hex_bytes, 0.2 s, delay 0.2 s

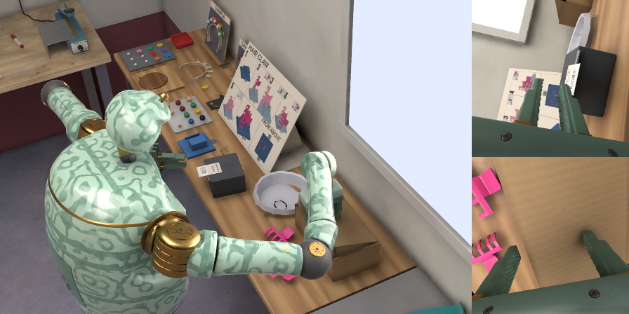R 144 1355 1327, 7 100 4, 93 -8 36, 80. L -277 1363 1629, 99 0 -15, 0 100 1, 21. Base. Camera 1479, -5 64 77, 100 8 0

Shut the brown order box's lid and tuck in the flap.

7FE80086D80080080046C800800800800800800CE3800800800
